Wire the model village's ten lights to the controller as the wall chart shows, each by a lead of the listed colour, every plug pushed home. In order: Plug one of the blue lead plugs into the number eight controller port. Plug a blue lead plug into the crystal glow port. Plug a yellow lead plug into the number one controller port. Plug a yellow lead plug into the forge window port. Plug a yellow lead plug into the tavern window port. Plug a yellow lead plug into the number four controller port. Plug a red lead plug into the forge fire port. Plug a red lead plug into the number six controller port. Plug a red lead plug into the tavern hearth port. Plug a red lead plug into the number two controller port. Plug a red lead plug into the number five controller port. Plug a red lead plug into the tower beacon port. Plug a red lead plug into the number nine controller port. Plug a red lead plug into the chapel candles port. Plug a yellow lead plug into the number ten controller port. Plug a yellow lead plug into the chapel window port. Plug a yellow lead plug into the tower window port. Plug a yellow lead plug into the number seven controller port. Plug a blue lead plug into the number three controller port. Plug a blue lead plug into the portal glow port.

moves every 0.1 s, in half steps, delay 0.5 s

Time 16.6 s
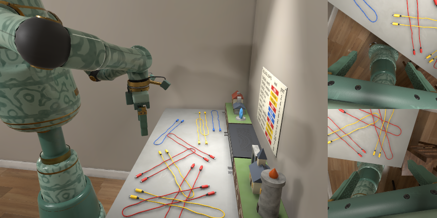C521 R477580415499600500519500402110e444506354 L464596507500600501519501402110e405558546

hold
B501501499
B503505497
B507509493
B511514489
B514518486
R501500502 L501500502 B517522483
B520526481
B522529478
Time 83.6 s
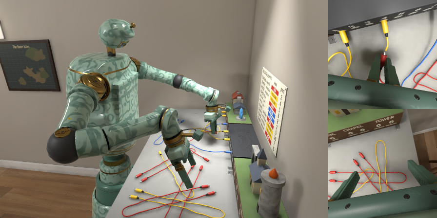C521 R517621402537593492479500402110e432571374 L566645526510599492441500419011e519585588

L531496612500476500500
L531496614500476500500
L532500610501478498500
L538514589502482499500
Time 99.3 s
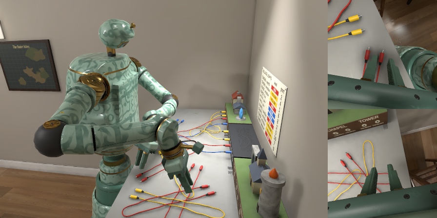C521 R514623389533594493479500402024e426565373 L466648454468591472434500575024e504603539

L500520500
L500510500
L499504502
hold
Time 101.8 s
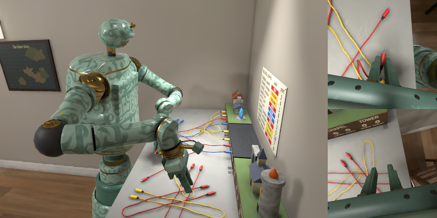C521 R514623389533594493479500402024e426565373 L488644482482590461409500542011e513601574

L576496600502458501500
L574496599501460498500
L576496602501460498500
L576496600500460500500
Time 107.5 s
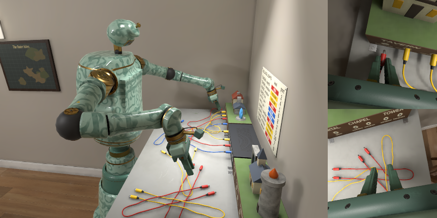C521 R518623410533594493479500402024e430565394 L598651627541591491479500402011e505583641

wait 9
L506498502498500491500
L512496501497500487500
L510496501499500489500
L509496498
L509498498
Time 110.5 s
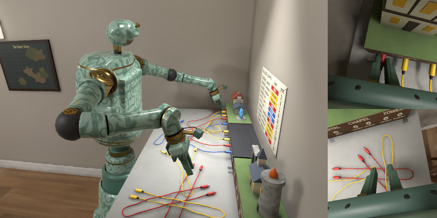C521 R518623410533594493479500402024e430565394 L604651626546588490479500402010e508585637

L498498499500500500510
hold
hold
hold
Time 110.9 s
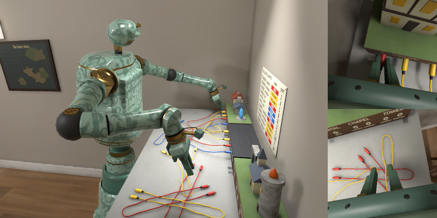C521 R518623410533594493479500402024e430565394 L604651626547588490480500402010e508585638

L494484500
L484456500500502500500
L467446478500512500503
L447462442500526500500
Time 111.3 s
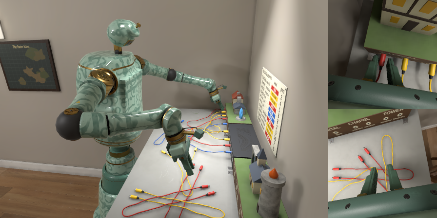C521 R518623410533594493479500402024e430565394 L603651626547588491480500402020e507585638

L436484414499536502500
L433498403499542504500
L434504399499544504500
L434506399499544502500e495498505
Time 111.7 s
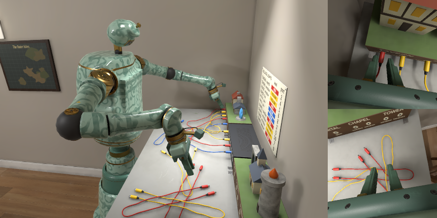C521 R518623410533594493479500402024e430565394 L601645626547588490478501402020e506583641

L434506399499544502500
L434504399499544502500
L434506399499544502500
L435506397499544502500
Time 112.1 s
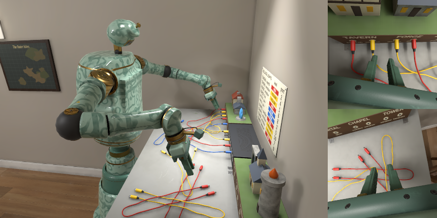C521 R518623410533594493479500402024e430565394 L588642608542588478453501412023e500580648

L434506399501542502500
L434504399501542502500
L434504401499542502500
L434504401499542502500
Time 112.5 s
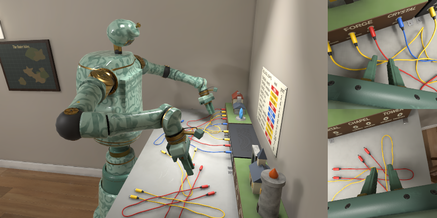C521 R518623410533594493479500402024e430565394 L574643587533588467428501431023e499581648

L436504402502542501500
L438504402502542501500
L436504402500542500500
L433504403500542500500
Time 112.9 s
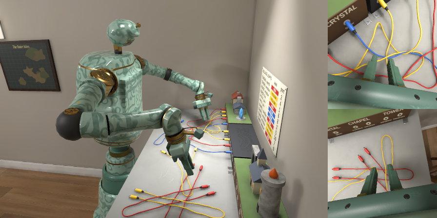C521 R518623410533594493479500402024e430565394 L560645565520589460410500457023e503585643

L435504403500542500500
L436504402502542501500
L437504404502542501500
L438504406500540500500
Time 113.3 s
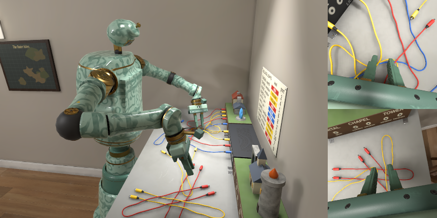C521 R518623410533594493479500402024e430565394 L547646544506590457401500487023e509590633

L447504421500534500500
L459502439500526500500
L475500462500516500500
L490498485
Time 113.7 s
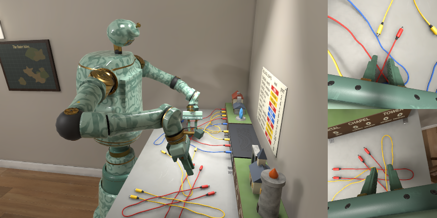C521 R518623410533594493479500402024e430565394 L533647522492590458402500519023e515595617

hold
hold
hold
hold
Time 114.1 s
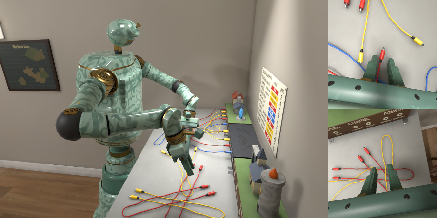C521 R518623410533594493479500402024e430565394 L523648507483591461409500541023e519597600

hold
L499500502
hold
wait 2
L498518499
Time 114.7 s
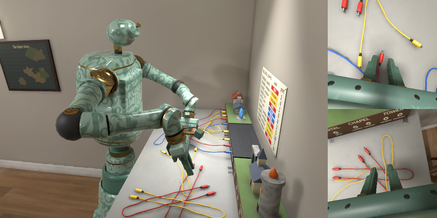C521 R518623410533594493479500402024e430565394 L522648506482590461409500542023e519597598

L499538498
L499542498
L499536498
L498526499
L500520500
L500510500
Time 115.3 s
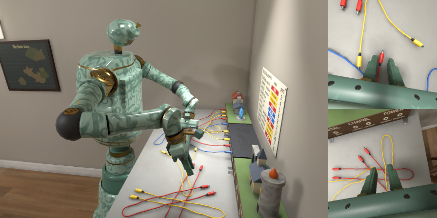C521 R518623410533594493479500402024e430565394 L522651506482590461409500542023e518598598

hold
hold
hold
L500500500501500498476
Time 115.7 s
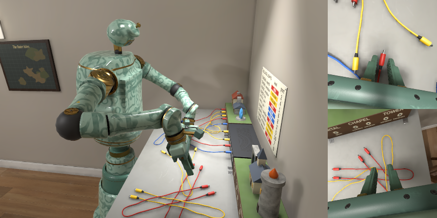C521 R518623410533594493479500402024e430565394 L522658505482590462409499542023e516602597

hold
hold
hold
hold
hold
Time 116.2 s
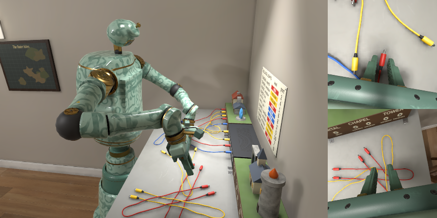C521 R518623410533594493479500402024e430565394 L522659505482590461409500542023e515602597

L499468502500498500500
L505438504500494500500
L527432516500472500500
L550444528499448502500
L565466536499434502500
L570484538500428500500
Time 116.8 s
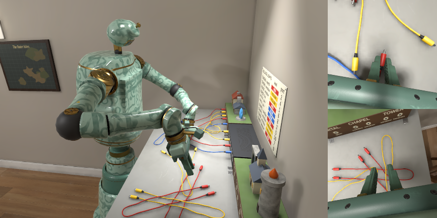C521 R518623410533594493479500402024e430565394 L522659505482591462409500542011e515602597

L570494538500426500500
L568496539500426500500
L570496540500426500500
L570496540500426500500
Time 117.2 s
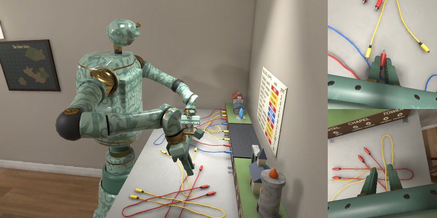C521 R518623410533594493479500402024e430565394 L530645509494591458401500516011e519596602

L570496540502426501500
L570496540502426501500
L572496538501426498500
L571500536501428498500
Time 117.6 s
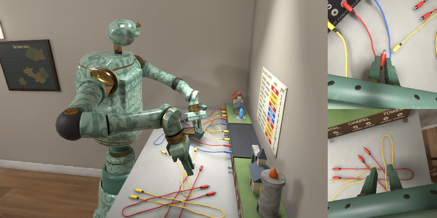C521 R518623410533594493479500402024e430565394 L545644518516591461408500461011e518595609

L569514527500440500500
L568528518502454501500
L552536506501476498500
L534534497501492498500
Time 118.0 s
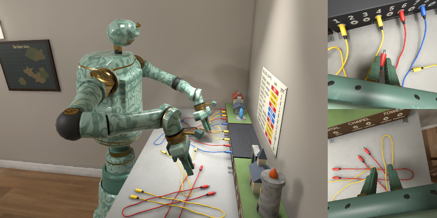C521 R518623410533594493479500402024e430565394 L560643526534591475442499419011e518594609

L516522496
hold
L498500499
hold
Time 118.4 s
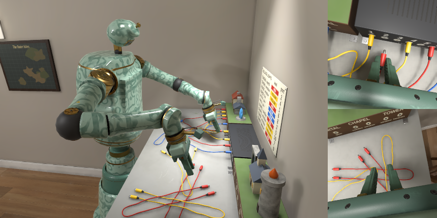C521 R518623410533594493479500402024e430565394 L575647532541591491479500402011e520594602

L500500500
L507498498
L511498497
L511498497
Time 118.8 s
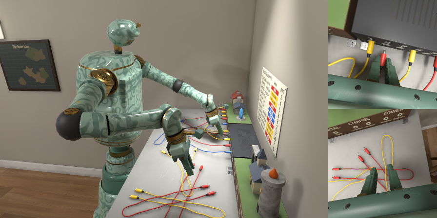C521 R518623410533594493479500402024e430565394 L578651531541591492480500402011e520596599

L511498499
L509498498
L509498496
L511498497
L516498496
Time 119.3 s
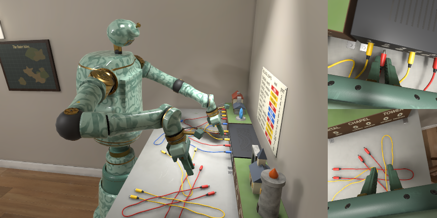C521 R518623410533594493479500402024e430565394 L580651531541591492480500402011e520595598

L520500495
L522500496
L519500497
L513498497
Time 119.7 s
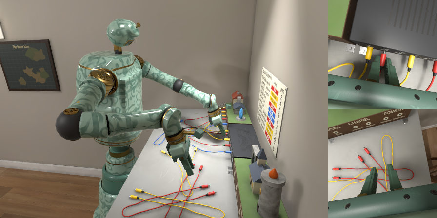C521 R518623410533594493479500402024e430565394 L581651530541591492480500402011e520595596

L506498500
L500498500
L498498501
hold
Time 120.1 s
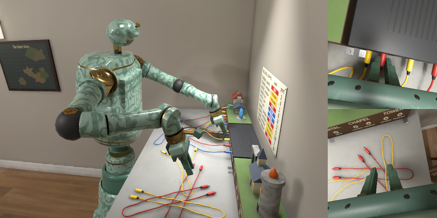C521 R518623410533594493479500402024e430565394 L583651530540591492480500402011e521594594

L498498499
hold
hold
L498498499500500500510
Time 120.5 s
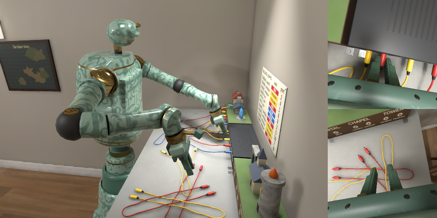C521 R518623410533594493479500402024e430565394 L583651530540591492480500402011e521595594

hold
hold
hold
R505506514500490500500 L493484504e505490514
R512518539501470498500 L483452510e509480529
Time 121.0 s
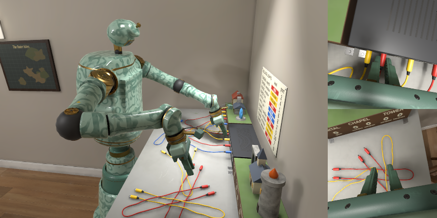C521 R518623410533594493479500402024e430565394 L583651530541591492480500402011e521595595

R520530564499452496500 L476438535e504478553
R527540584499436496500 L474442572499500502500e496478584
R530544593499428496500 L472456602501500504500
R529548597501426496500 L473466615501500504500
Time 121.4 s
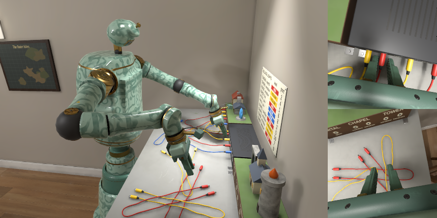C521 R518624410533594493480500402024e430565394 L583651530541591492480500402021e521595595

R530546595504428495500 L472470617501500504500
R530546595504428495500 L472472617500500506500
R530544593503428497500 L474472617500500506500
R530542589503430497500 L474472617503500505500
